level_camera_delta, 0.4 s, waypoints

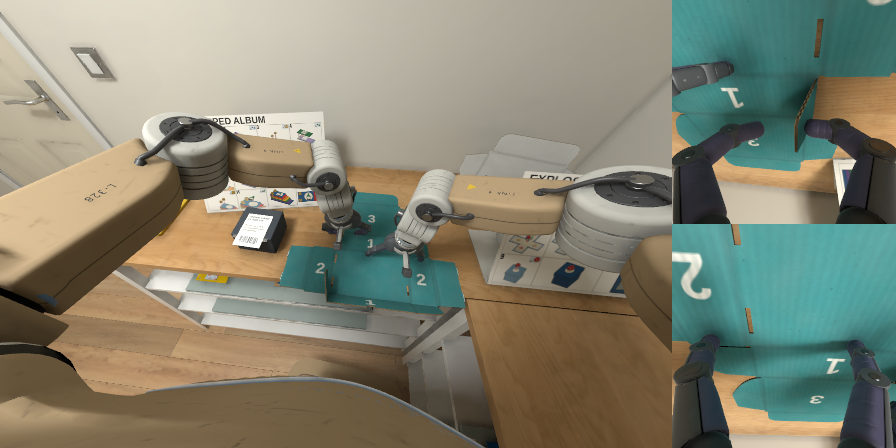R 170 560 346, 3 96 26, -99 0 12, 126, tips 0 -75 146, 0 75 146. L 36 530 405, 17 94 30, -98 13 15, 37, tips 0 27 130, 0 -26 131. Base. Head 12 50. Camera 576, 0 77 64, 100 0 0

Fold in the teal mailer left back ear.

R500509498499500500493t500511503i500485505 L475503504501497509486t500493497i500510496 B500500500
